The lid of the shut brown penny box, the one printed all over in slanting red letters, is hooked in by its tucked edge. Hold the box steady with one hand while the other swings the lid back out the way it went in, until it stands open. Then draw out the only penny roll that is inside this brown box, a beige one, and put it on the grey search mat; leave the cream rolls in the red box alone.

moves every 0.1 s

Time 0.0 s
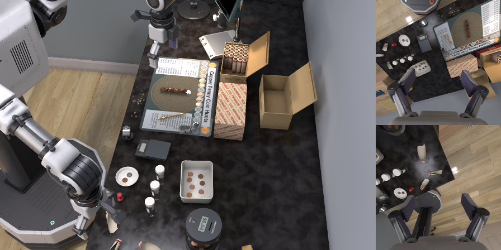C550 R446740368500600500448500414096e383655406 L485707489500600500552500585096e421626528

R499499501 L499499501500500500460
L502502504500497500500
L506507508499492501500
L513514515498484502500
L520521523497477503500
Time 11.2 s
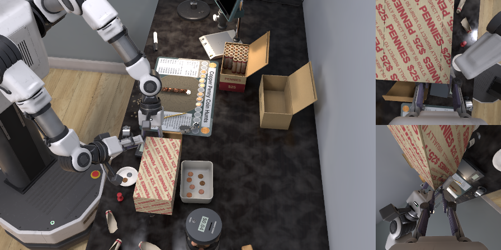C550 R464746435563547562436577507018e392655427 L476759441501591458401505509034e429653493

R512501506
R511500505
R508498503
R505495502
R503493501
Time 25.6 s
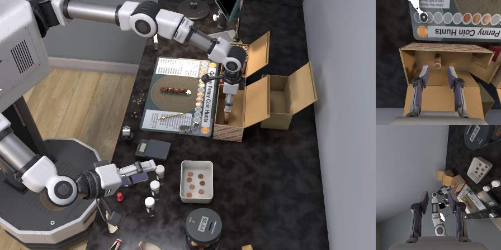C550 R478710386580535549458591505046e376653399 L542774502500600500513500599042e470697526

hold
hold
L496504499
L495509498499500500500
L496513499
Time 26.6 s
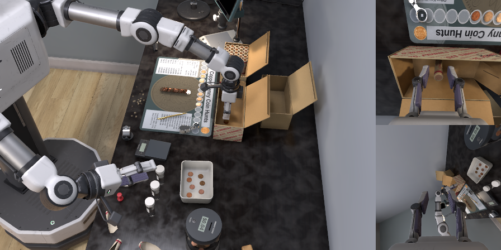C550 R478710386580535549458591505046e376653399 L541785502499600499513501599042e470704525

L497505501
hold
hold
L497498501500500499460
L497498501500500499460
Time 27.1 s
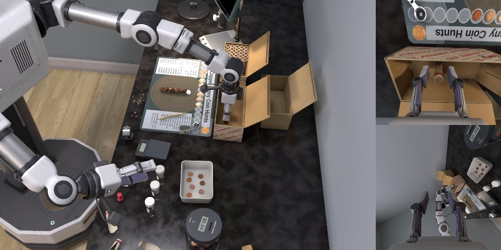C550 R478710386580535549458591505046e376653399 L541786502500600500513500599041e470706525

L497498501500500500460
L497499501
hold
hold
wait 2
L497490501
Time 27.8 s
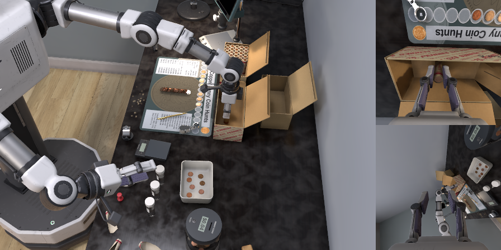C550 R478710386580535549458591505046e376653399 L541786502500600500513500599019e470706525

L497481502
L496469509
L494462517
L494459524
L494462527
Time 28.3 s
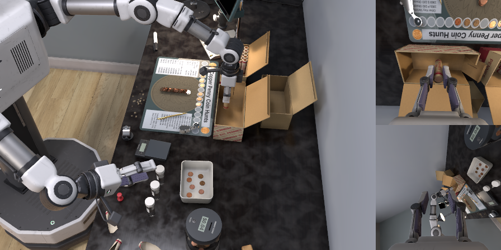C550 R478710386580534549458591505046e376653399 L540769509500600500513500599019e469688530

L495472522
L497481515
L498490507
hold
hold
hold
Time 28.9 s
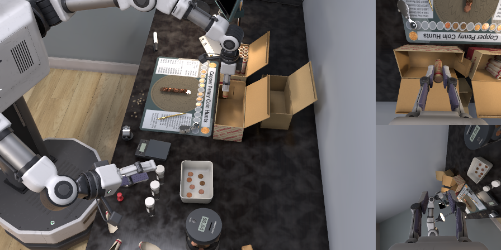C550 R478710386580535549458591505046e376653399 L540762515500600500513500599019e468679536

L489499503
L478499507
L464498512
L454499514
L449506515
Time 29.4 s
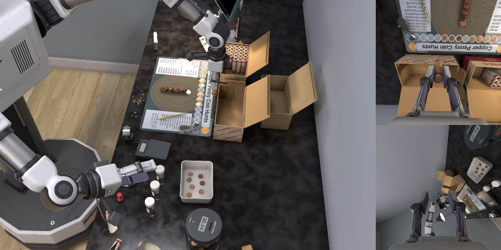C550 R478710386580535549458591505046e376653399 L529763518501600500513500599019e463665543

L448515516
L452523516
L455528515
L464530512
L474530508
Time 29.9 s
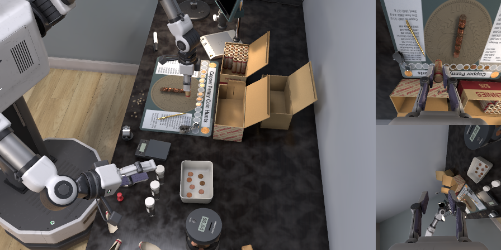C550 R478710386580535549458591505046e376653399 L504774526500600500513500599019e461659553

L486527504
L494521501
L498513500
L499507501
L499503501
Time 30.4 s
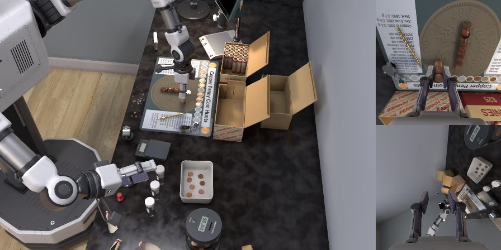C550 R478710386580535549458591505046e376653399 L499786527500600500513500599019e464665551

hold
hold
hold
R499499500 L499500500500500500540
L499500500500500500540
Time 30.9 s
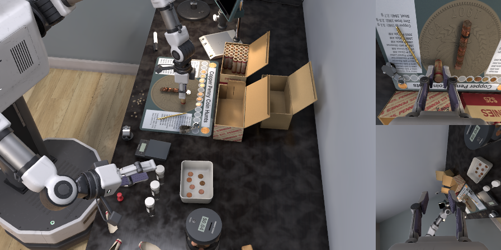C550 R478710386580535549458591505046e376653399 L499786527500600500513500599019e464665551

L498500500500500500538
hold
hold
L499498500
L499497500
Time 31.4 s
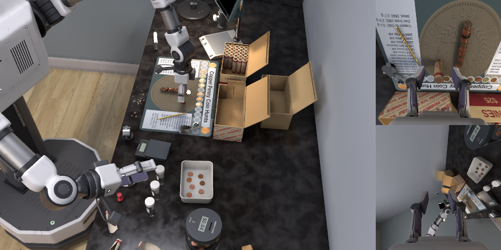C550 R478710386580535549458591505046e376653399 L499786527500600500513500599060e464665551

L499489501
L499480501
L499471501
L499465500
L499458500
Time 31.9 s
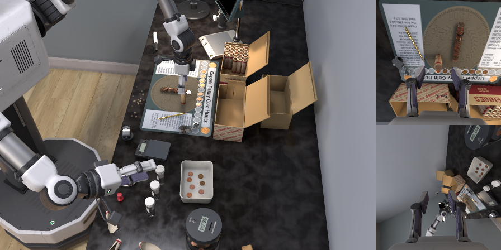C550 R478710386580535549458591505046e376653399 L499773527500600500513500599060e460657555

L499456500
L498463500
L498475500
L499487500
hold
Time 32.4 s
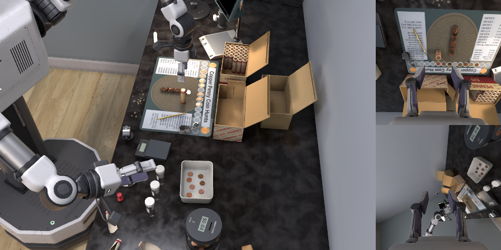C550 R478710386580535549458591505046e376653399 L499759527500600500513500599060e453648559

hold
L499499501
hold
hold
hold
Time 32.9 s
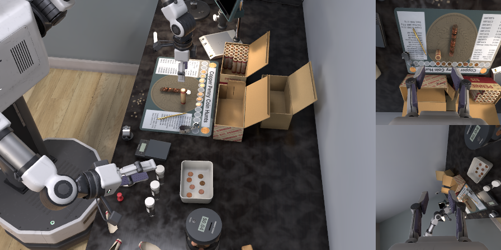C550 R478710386580535549458591505046e376653399 L499759527500600500513500599060e453648560

hold
hold
hold
hold
hold
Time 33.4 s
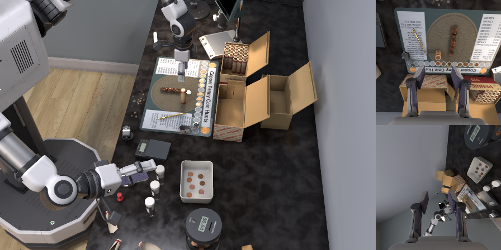C550 R478710386580535549458591505046e376653399 L499759527500600500513500599060e453648559

done
